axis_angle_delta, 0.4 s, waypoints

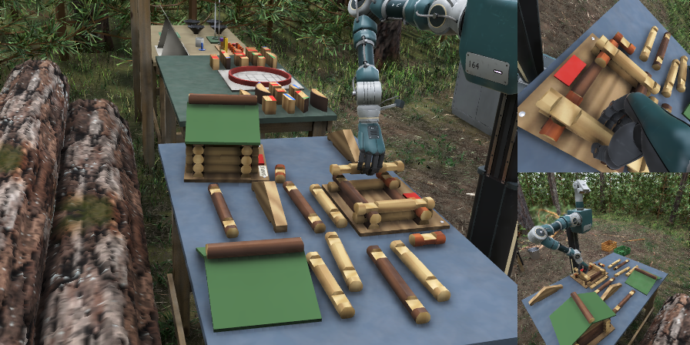R 199 -264 91, -8 -30 -95, 26 92 -31, 28, tips 15 25 124, 21 68 125, 4 69 126, -13 68 122, -28 66 109. Base. Camera 1328 998 789, -46 -79 -41, -87 49 4

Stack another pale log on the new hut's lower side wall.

position: 0.1 0.1 0.0; rotation: 0.14 0.07 -0.99 0.1; gripper: 1.4; thumb: -0.1 2.1 -0.6; index: 0.0 -1.1 -0.3; middle: 0.0 -0.7 -0.2; ring: 0.1 -0.4 -0.1; little: 0.0 0.0 0.0
base: -0.1 -0.1 0.0
